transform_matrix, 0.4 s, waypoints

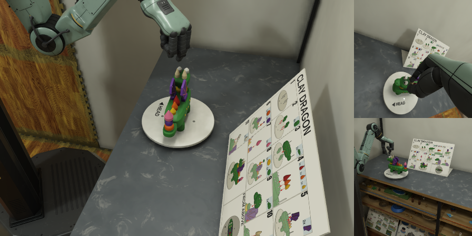R 508 -251 213, 0 1 -100, 45 -89 0, 0, tips 19 42 148, 21 71 150, 8 53 90, -13 48 79. Base. Camera 251 -992 715, 24 68 -69, 94 -34 -1
matrix: 0.894 0.449 0.001 0.508 0.449 -0.894 0.005 -0.251 0.003 -0.004 -1.000 0.213; gripper: 0.000; thumb: 0.019 0.042 0.148; index: 0.021 0.071 0.150; middle: 0.008 0.053 0.090; ring: -0.013 0.048 0.079
base: 0.000 0.000 0.000

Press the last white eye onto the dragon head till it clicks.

matrix: 0.896 0.445 0.001 0.511 0.445 -0.896 0.005 -0.253 0.003 -0.004 -1.000 0.238; gripper: 0.016; thumb: 0.019 0.030 0.148; index: 0.020 0.082 0.150; middle: 0.008 0.052 0.090; ring: -0.013 0.048 0.080
